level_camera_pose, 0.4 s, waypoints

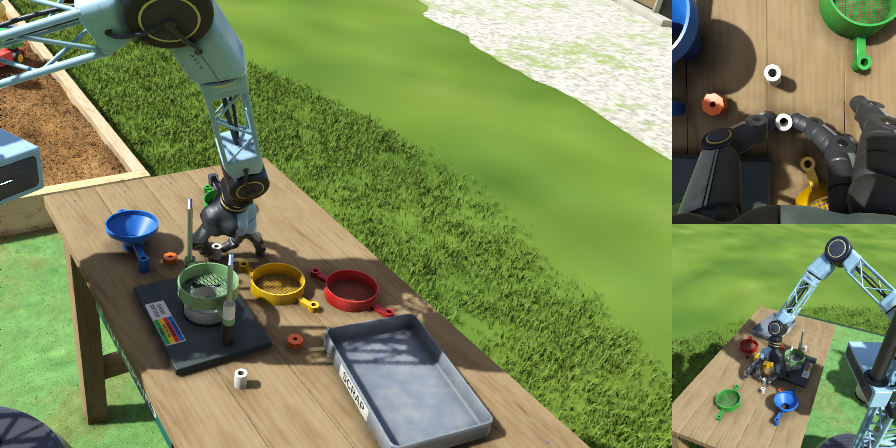R -167 862 1260, -22 90 38, 86 0 51, 16, tips 0 -21 175, 30 94 176, 0 18 178, -30 96 176. Base. Camera 1652, 6 52 85, 99 -12 0
R458715565478590538586500551016t500500500i500500500m500500500r500500500 B500500500

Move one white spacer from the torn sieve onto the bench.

R458716565478590537586500551001t500513495m500479492r500499500
